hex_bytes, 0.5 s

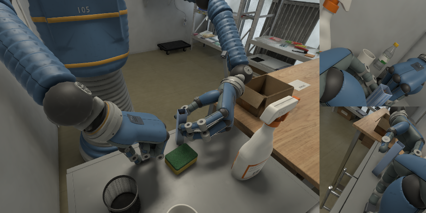R -53 466 338, 0 100 0, 90 0 44, 7, tips 27 51 196, 30 98 198, 11 70 103, -18 67 91. L 80 396 419, -92 37 -15, -16 0 99, 40, tips 27 -42 198, 42 -108 199, 11 -107 199, -18 -64 106. Camera 497, 0 62 79, 100 1 0

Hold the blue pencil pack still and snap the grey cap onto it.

8509A33478027EC9DCFFF7FC80D8038008008008008107F17F980E7F48038047FE800800800D3C8047B28018008478007FF852800800800800
